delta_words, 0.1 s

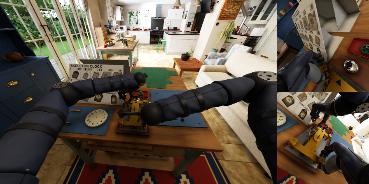R 31 424 298, -1 100 0, 5 0 100, 16, tips 16 32 124, 24 63 125, 6 62 125, -10 43 56, -22 42 51. L -77 424 482, 1 100 0, 85 -1 -53, 28, tips 15 -25 124, 23 -69 126, 6 -69 125, -10 -40 66, -22 -39 59. Base. Camera 510, 0 60 80, 100 0 0

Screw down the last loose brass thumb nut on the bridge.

R right 0 cw 12 tipright 1 close 15t502516495i498491497m500492497r500500500l501499500 L up 1 near 1 ccw 12 tipleft 1 open 1t500500500i500500500m500500500l500500500 B500500500
